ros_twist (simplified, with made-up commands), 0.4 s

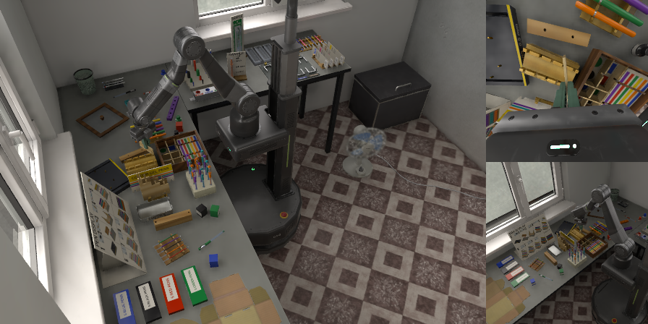R 541 -43 124, 0 0 -100, -91 -40 0, 3. Base. Camera 735 1463 1514, -28 -63 -72, -90 43 -2

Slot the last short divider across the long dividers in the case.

twist: {linear: {x: -0.072, y: -0.020, z: 0.008}, angular: {x: 0.00, y: 0.01, z: 0.70}}
gripper: {position: 0.000}
cmd_vel: {linear: {x: 0.000, y: 0.000}, angular: {z: 0.000}}
